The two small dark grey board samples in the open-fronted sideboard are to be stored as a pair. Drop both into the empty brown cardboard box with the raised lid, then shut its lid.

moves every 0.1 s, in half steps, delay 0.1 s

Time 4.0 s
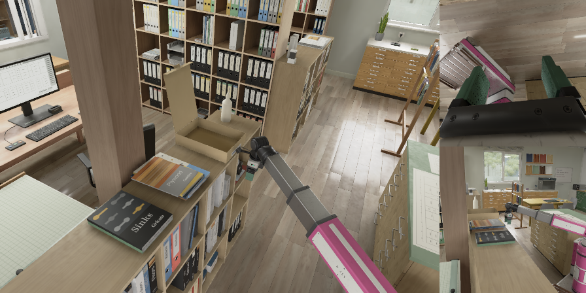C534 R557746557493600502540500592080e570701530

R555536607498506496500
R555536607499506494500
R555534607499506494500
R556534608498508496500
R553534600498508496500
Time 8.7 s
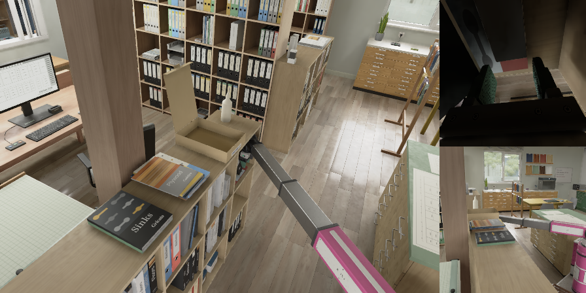C534 R558795639494600503546500589056e569744613

hold
R489500504
R477504509
R466506516
R458508520
R455510520
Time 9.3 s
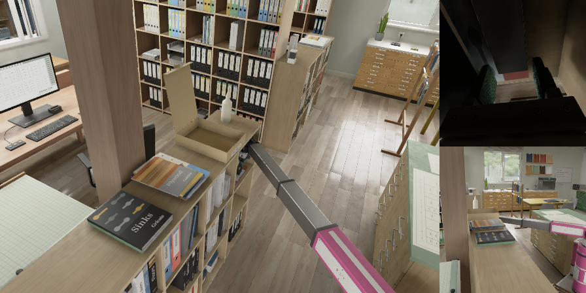C534 R553796642494600503546500589056e565745616

R458510520
R466508516
R474508513
R481508508
R485508506
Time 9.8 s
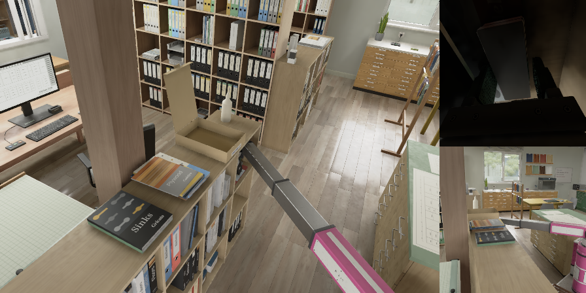C534 R544800647494600503546500589056e556749621

hold
hold
R498496499500500500460
R498498499500500500460
R498498499500500500460
R500496497502500501460
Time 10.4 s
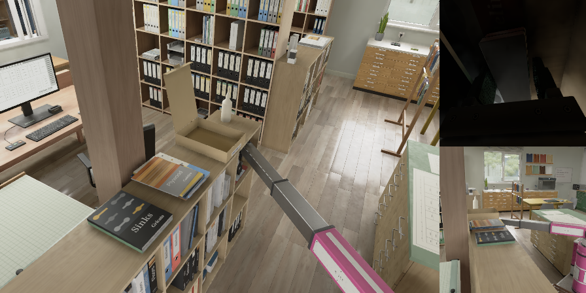C534 R542801647494600503546500589048e554750622

R500496497500500500490
R500496497500500500490
R498496499500500500490
hold
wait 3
R502482501
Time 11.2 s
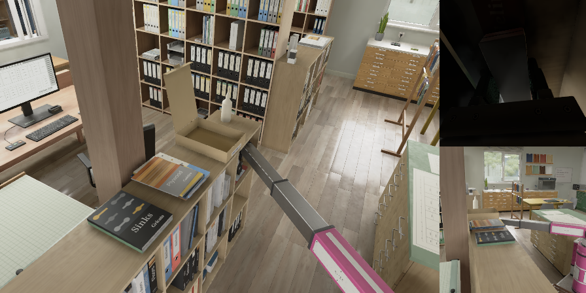C534 R542801647494600503546500589042e554750622

R506470499
R522466492
R542470480
R565478468
R580488459
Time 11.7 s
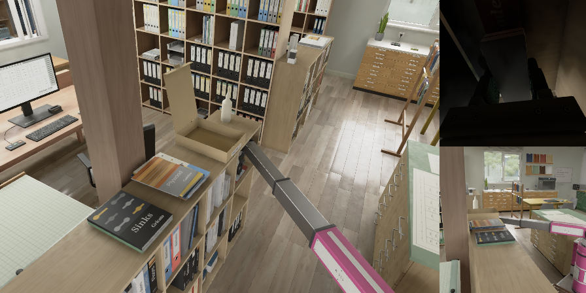C534 R547796646494600503546500589042e559745620

R588492456
R588492453
R588492453
R586490452
R581482448
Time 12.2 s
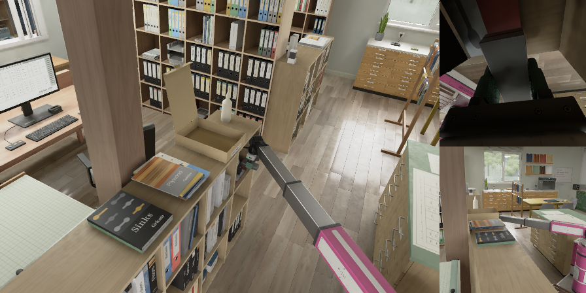C534 R569795634494600503546500589042e580744608

R574470441502500501500
R552448434
R530430429502500501500
R503414430
R485408433500502503500
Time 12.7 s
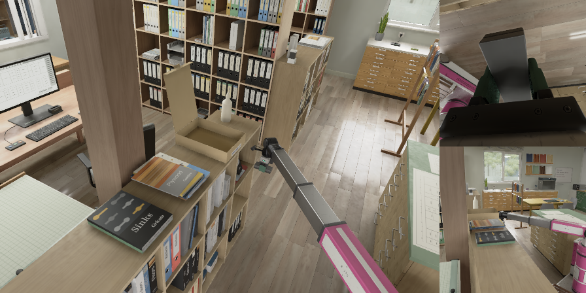C534 R586785618493600504546500589042e595736591

R475406436500502503500
R474406437502500504500
R471404438
R471406438502500501500
R471406438502500501500
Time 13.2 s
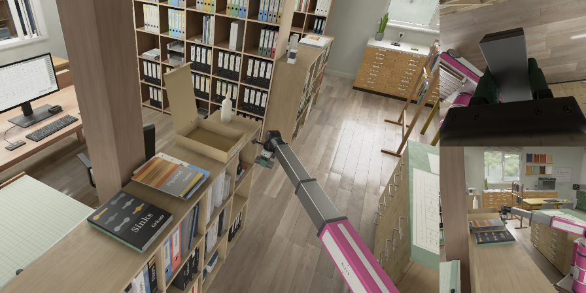C534 R580761601490599505546500589042e592715574

R472406436502502504500
R472406436
R472406436500500503500
R471406438502500504500
R471406438
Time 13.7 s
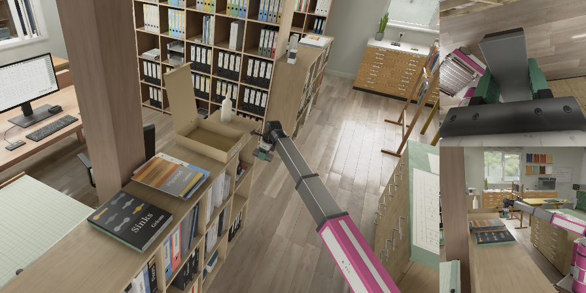C534 R573737585488599506547500588042e587693558

R471406438
R468406441500500503500
R456408446
R443412456502500501500
R425424475
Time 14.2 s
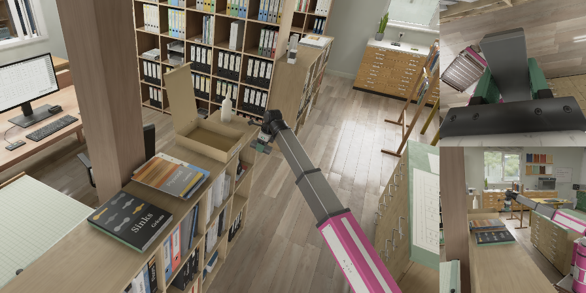C534 R564713569486599507547500588042e580672543

R410440493498500499500
R399462516497502497500
R397478532498502496500
R398490543498500496500
R400498547498500496500
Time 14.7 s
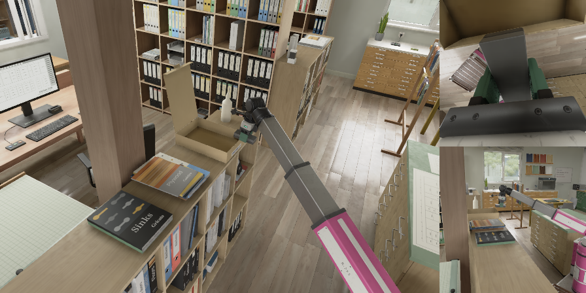C534 R540700570488599506548500588042e557660546

R401500548498500496500
R402500547498500496500
R409500545498500496500
R420500541498500496500
R439498530
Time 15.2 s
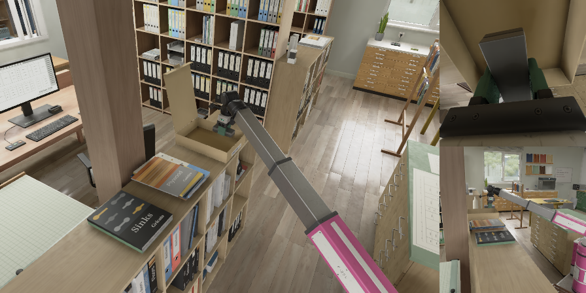C534 R514701583492600504548500588042e531660560

R461496520498500499500
R482496506
hold
R500494497
hold
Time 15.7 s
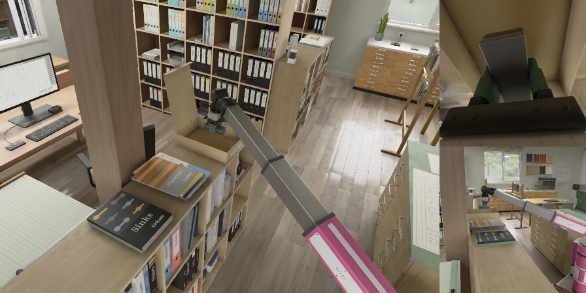C534 R505702588494600503548500588042e521660566

R498496499
R494504501
R489514504
R484530507
R480542509
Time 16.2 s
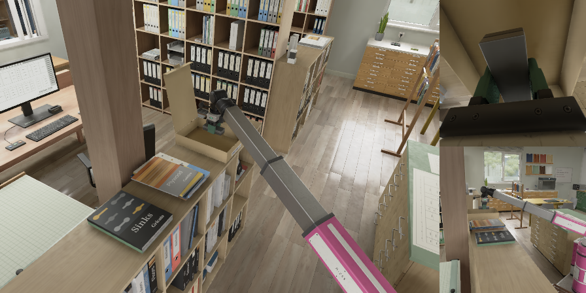C534 R503705589494600503548500588042e520662567

R481550508
R486550504
R493546502
R496542499
R498528499
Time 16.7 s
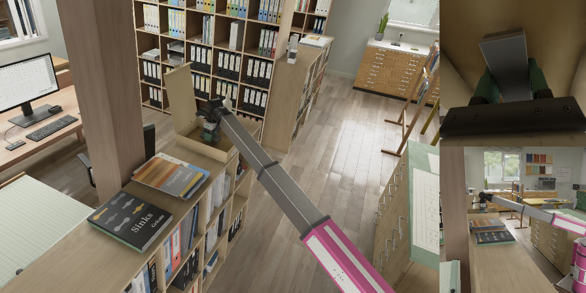C534 R500719591494600503548500588042e517675569

R498518499
R498514499
R500514497500500500517
hold
hold
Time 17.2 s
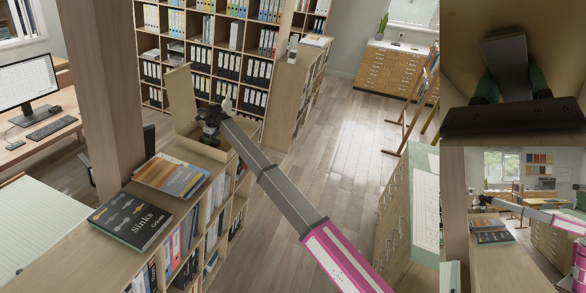C534 R500724591494600503548500588043e517680569

hold
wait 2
R500486497
R500468497502500501500
R498440499
R498420499502500501500
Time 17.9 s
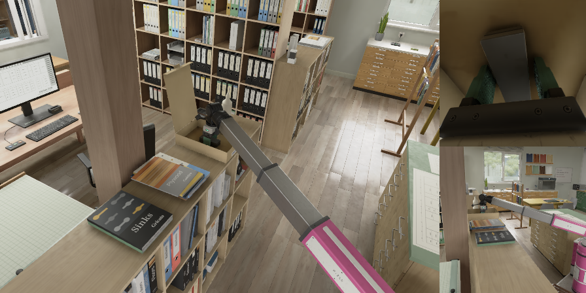C534 R500722591494600503548500588059e517678569

R494408498502500504500
R487404497504500508471
R476398498505500509500
R467396499507500511500
R458396497509500515500
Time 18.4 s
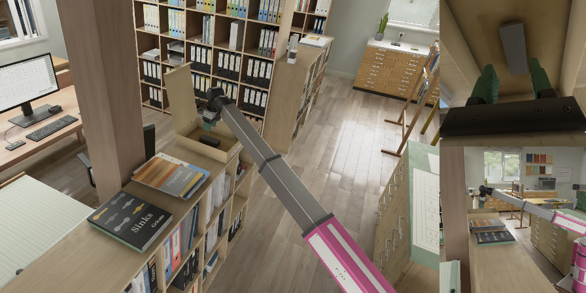C534 R497699591489599506548500588033e516657568

R451398496509500518500
R448396497509500518500
R447398498509500518500
R447398498512500517500
R448398497510500519500
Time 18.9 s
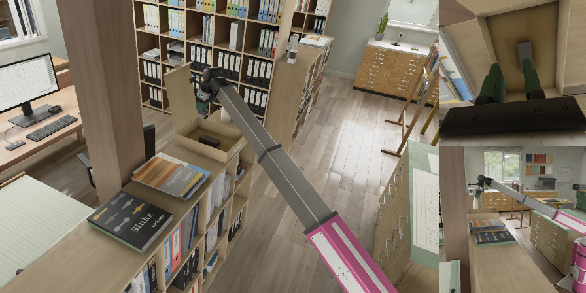C534 R485671591474596514548500588030e511634565

R448396497509500518500
R450398498509500518500
R448398497509500518500
R447398498510500519500
R440400500510500519500
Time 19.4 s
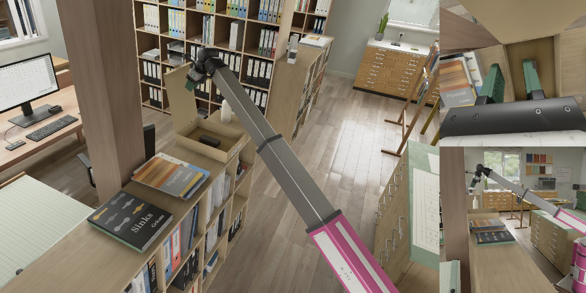C534 R471645591459589522548500588030e505612562

R437408505510500516500
R428432516509500515500
R423454525507500514500
R423478530507500511500
R428492531504500508500
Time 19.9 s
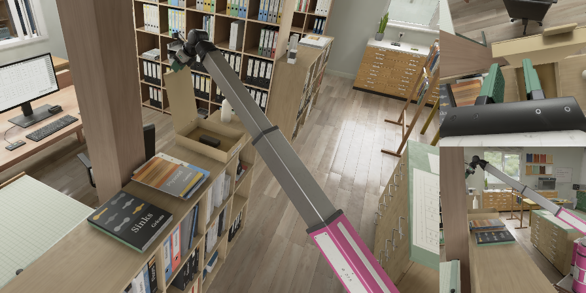C534 R453625595447580529548500588030e493597563

R444500524503500505500
R463502516
R484500507502500501500
R493498502
hold
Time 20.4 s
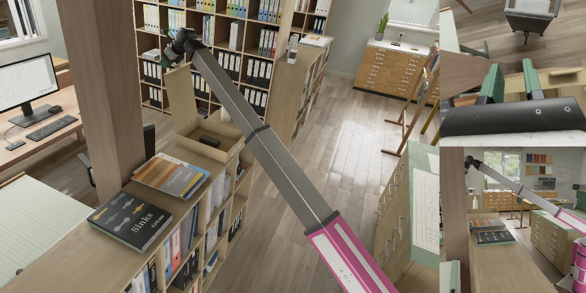C534 R441625601444577531548500588030e482598568

hold
R494508501
R485518506
R476528511
R471532513
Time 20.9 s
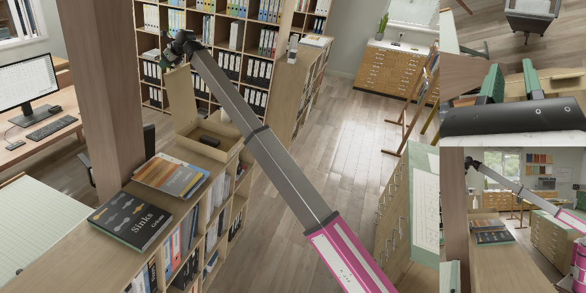C534 R439627602444577531548500588030e481600569

R467538515
R471536513
R487526503
R508512491
R524500483498500499500
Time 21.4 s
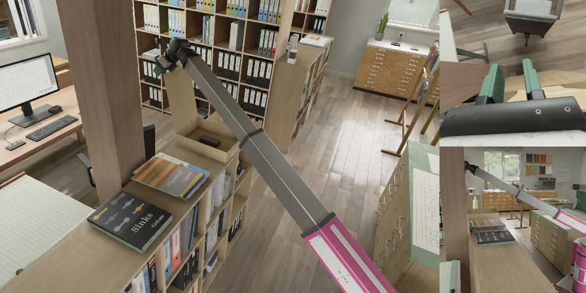C534 R433637606444577531548500588030e475609573

R534492481
R546488473498500496500
R556490466496500492500
R570490459495500491500
R579494457493500489500
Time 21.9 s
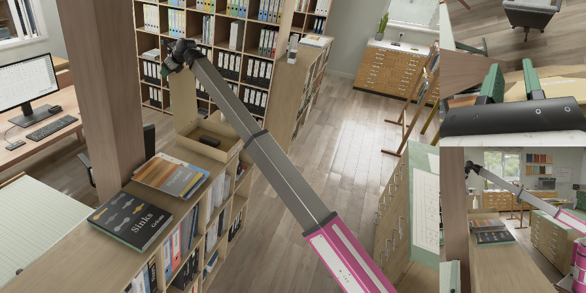C534 R443636600446579529548500588030e484607568

R585500453495500488500
R585506450495500488500
R585512450495500488500
R583520452495500488500
R581528455495500488500
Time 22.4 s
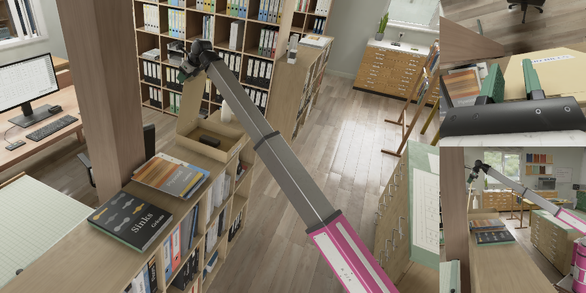C534 R465637588455586525548500588030e501606558

R578534455492500488500
R575542456492500488500
R571548457493500486500
R569554460493500486500
R564558462493500486500
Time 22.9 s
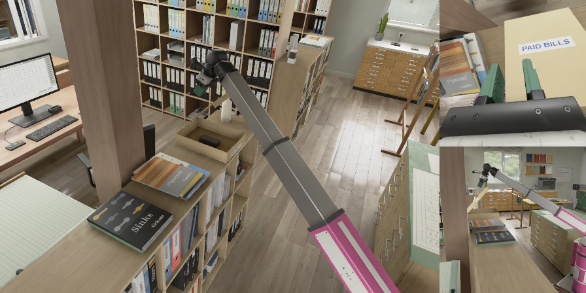C534 R486648577464591519548500588030e516614549

R562564463493500486500
R559568466495500488500
R554572469496500489500
R547574471495500491500
R543578473
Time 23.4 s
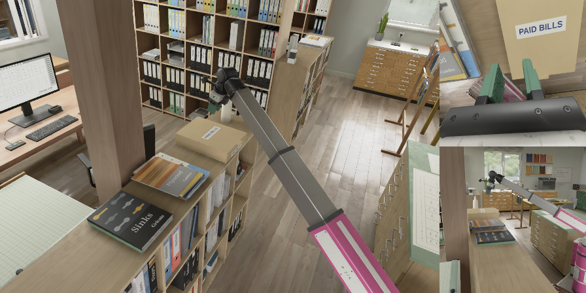C534 R502666568475596514548500588030e528630542

R537580476
R533582478
R528584482
R521582486
R516576490
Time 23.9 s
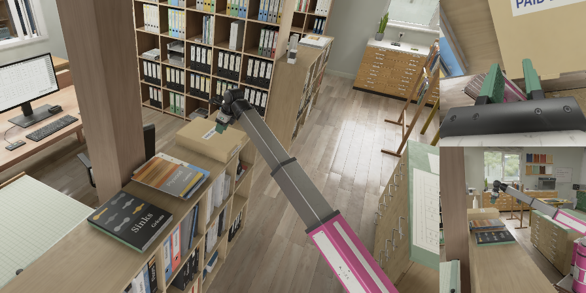C534 R512689562477597512548500588030e536651537

R509558492
R505540494
R501530496
R501526498
R500522497
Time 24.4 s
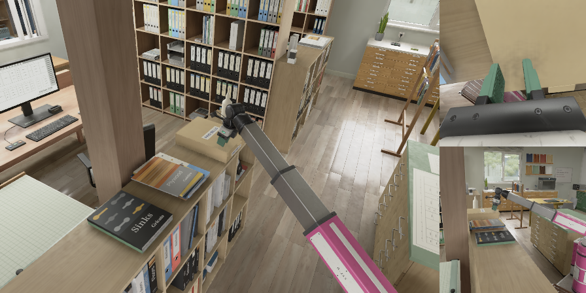C534 R515704561477597512548500588030e539665535

R500518497
R500510497
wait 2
R500496497
R501480496500500500540
R509456492500500500540
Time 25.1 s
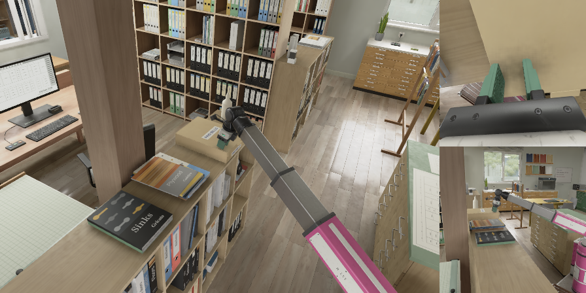C534 R515707561477597512548500588030e539668535

R523438485500500500540
R544438474500500500540
R562448463500500500525
R567456459
R562464463
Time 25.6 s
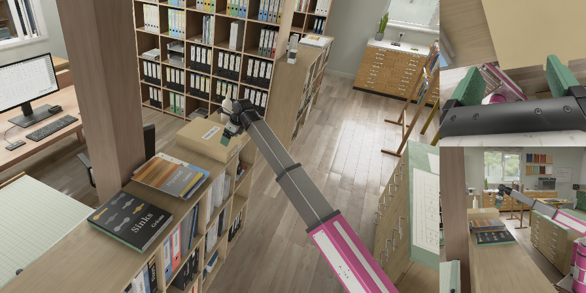C534 R524694556477597512548500588094e548656530

R546474473
R528482482
R513490490
hold
hold
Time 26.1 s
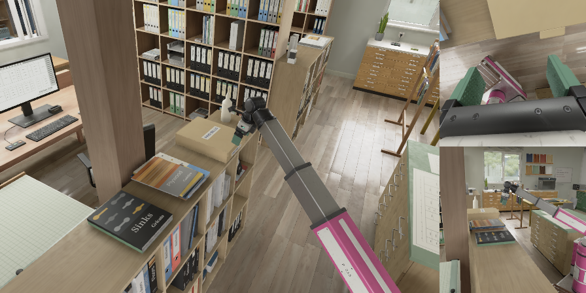C534 R534689550477597512548500588094e558652524

hold
hold
hold
hold
hold
